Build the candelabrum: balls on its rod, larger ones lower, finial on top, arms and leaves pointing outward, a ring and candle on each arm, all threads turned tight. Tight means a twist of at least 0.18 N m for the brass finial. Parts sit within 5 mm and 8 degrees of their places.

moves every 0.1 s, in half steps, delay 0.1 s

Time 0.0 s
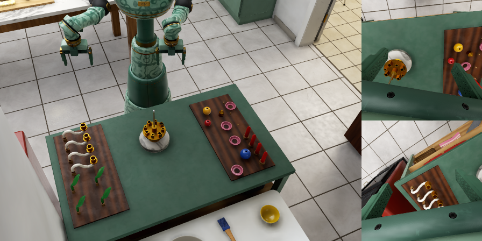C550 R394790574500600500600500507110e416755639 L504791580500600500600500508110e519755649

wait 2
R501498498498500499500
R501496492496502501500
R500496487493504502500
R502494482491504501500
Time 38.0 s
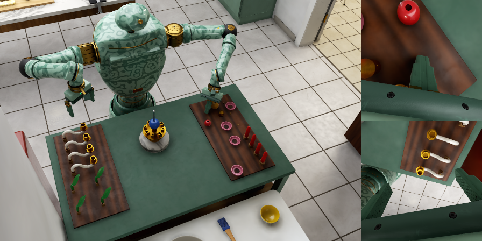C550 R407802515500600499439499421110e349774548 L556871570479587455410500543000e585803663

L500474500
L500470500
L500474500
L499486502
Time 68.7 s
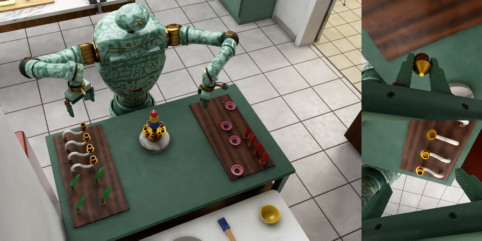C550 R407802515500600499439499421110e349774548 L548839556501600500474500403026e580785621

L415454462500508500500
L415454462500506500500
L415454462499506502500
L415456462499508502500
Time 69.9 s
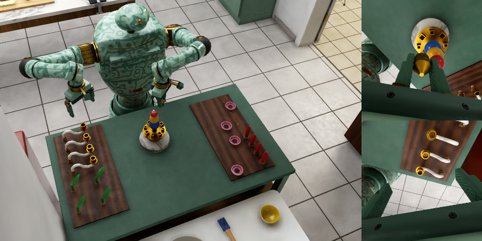C550 R407802515500600499439499421110e349774548 L495811532500600501459501409026e538767586

L465508485
L486510491
L497502497
hold
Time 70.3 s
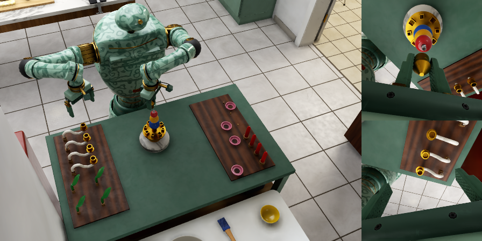C550 R407802515500600499439499421110e349774548 L483809526500600500457500410026e528767582

hold
hold
L504502501
L506504500501500498500
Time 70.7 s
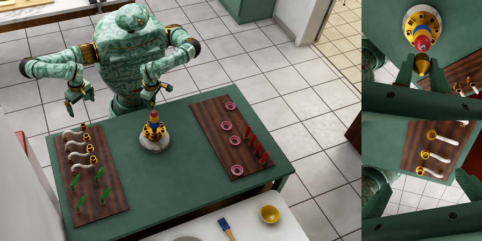C550 R407802515500600499439500421110e349774548 L483809526500600500457500410026e528767582

L509504499
L509504497
L509504497
L507506498
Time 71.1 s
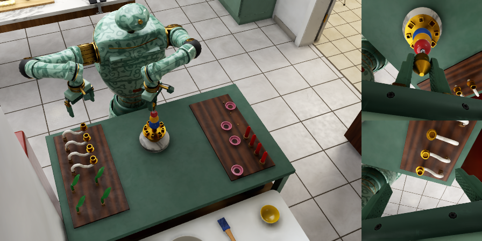C550 R407802515500600499439500421110e349774548 L485811525500600500457500410026e529767582

L504506499
L504506499
L502508501
L499508502
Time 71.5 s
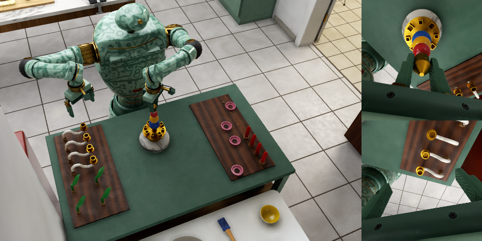C550 R407802515500600499439500421110e349774548 L486813525500600500457500410026e530768582

L499508502
L499508502
L499510502
L499508502
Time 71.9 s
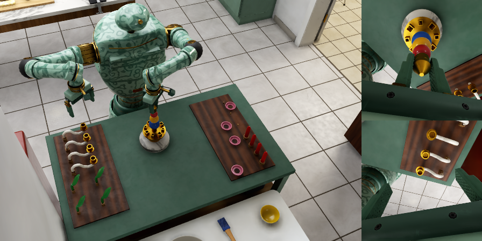C550 R407802515500600499439500421110e349774548 L486815525500600500457500409026e531770581

L499506502501500498500
hold
L499498502500500500500
hold
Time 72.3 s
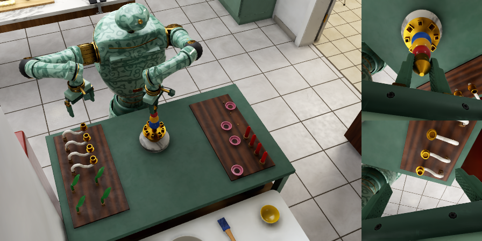C550 R407802515500600499439499421110e349774548 L486815525501600500458500409026e531770581

hold
hold
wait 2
L499498502500546500500
L499498502500590500500
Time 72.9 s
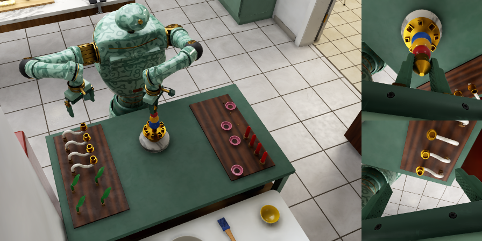C550 R407802515500600499439500421110e349774548 L486815525501600500453500411026e531770581

L499498502500604500500
L497498501500606500500
L497498501500608500500
L497498501500606500500
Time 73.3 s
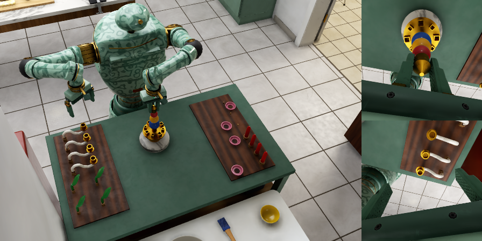C550 R407802515500600499439499421110e349774548 L486815525501600500404501472026e530768582

L497498501500604500500
L497498501500606500500
L497498501500608500500
L497498501500608500500
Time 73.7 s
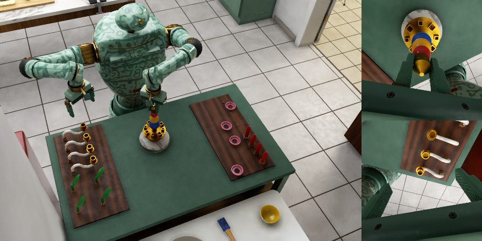C550 R407802515500600499439499421110e349774548 L486815525501600500413501549026e530767582

L497498501500606500500
L497498503500606500500
L497498503500608500500
L497498503500606500500
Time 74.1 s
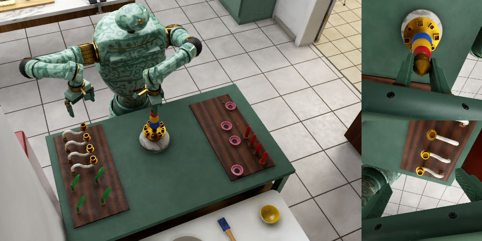C550 R407802515500600499439499421110e349774548 L486815525500600500466500594026e529766583

L497498503500606500500
L497498503500606500500
L497498503500608500500
L497498503500608500500
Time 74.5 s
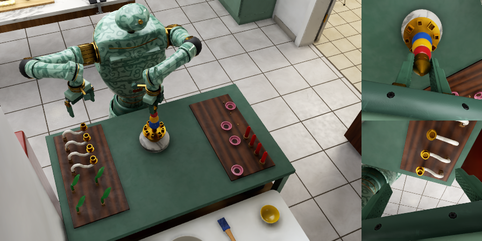C550 R407802515500600499439500421110e349774548 L486815525500600500545500590026e529765583

L497498503500608500500
L497498503500600500500
L497498503500562500500
L497498503500522500500
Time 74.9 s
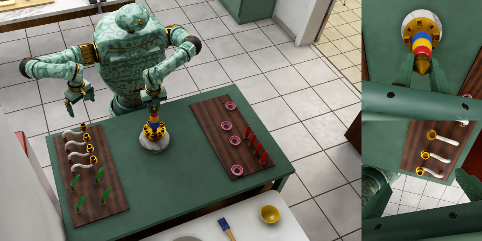C550 R407802515500600499439500421110e349774548 L486815525501600500597499526026e529764583

hold
hold
L499498502500500500500
hold
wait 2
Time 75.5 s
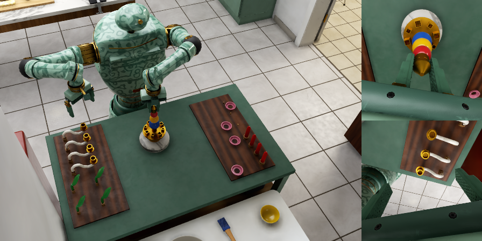C550 R407802515500600499439500421110e349774548 L486815525501600500598499521026e529764583

L497498503500454500510
L497498503500408500500
L497500501500394500500
L500500500500394500500
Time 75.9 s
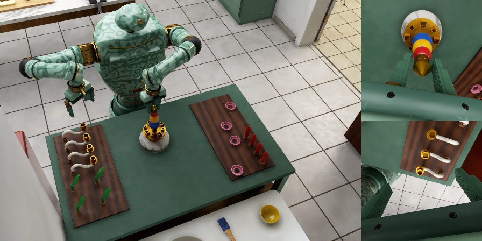C550 R407802515500600499439499421110e349774548 L485815525501600500580499561036e529764583

L500500500500392500500
L499498502500392500500
L499498502500394500500
L502498501500394500500
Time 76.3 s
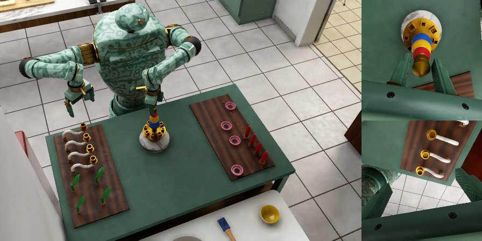C550 R407802515500600499439500421110e349774548 L485815525500600500511500599036e529765583

L502500501498392499500
L499500502498392499500
L499498502500394500500
L500498500500394500500
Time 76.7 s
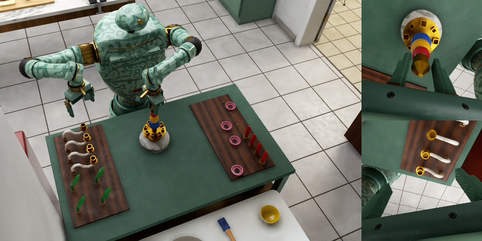C550 R407802515500600499439500421110e349774548 L485815525501600500435501576036e529765583

L500498500500394500500
L501498503500392500500
L501500503500394500500
L499500502500394500500e502510494
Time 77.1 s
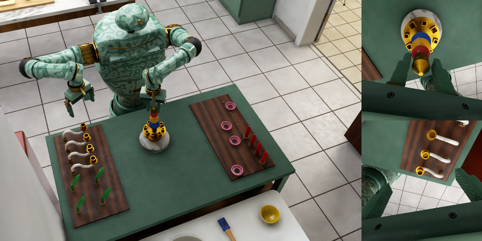C550 R407802515500600499439500421110e349774548 L486815525501600500400501506036e529766583

L500500500500394500500
L500498500500392500500
L501498503501394498500
L499500504501394498500
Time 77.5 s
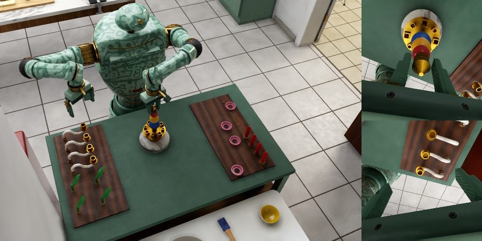C550 R407802515500600499439500421110e349774548 L486815525501600500427500432036e530767582

L499500502498392499500
L500498500498394499500
L501498503500394500500
L499500502500392500500
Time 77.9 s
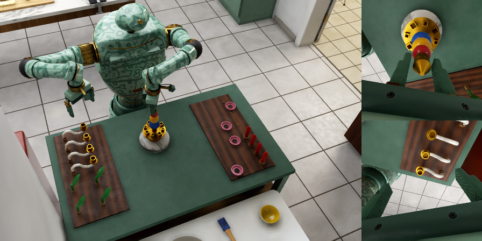C550 R407802515500600499439500421110e349774548 L486815525501600500488500401036e530768582

L499500502500392500500
L499498502500392500500
L500498500500394500500
L499500502500410500464e504514495
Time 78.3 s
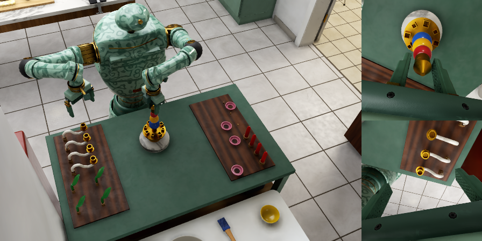C550 R407802515500600499439500421110e349774548 L486815525501600500572499431036e530770581

L499500502500484500500
L499500504500564500500
L499500504500600500500
L499500504502608501500
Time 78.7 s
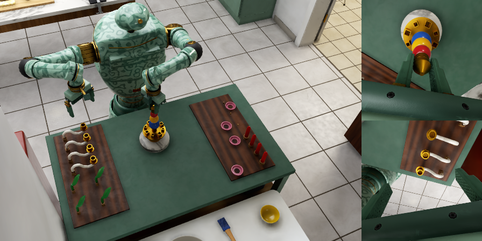C550 R407802515500600499439500421110e349774548 L486815525501600500575499434026e531771581

L499500504502610501500
L499500504500610500500
L499500502500610500500
L499500502502608501500
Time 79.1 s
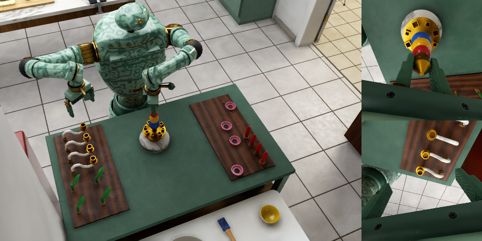C550 R407802515500600499439500421110e349774548 L486815525501600500494500400026e530769582

L499500502500608500500
L499500502500608500500
L499500502500606500500
L499500502500606500500
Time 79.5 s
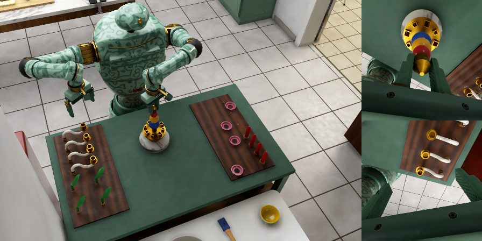C550 R407802515500600499439499421110e349774548 L486815525501600500423500436026e530767582

L499500502501608498500
L497500501500608500500
L497500501500608500500
L497500501500608500500
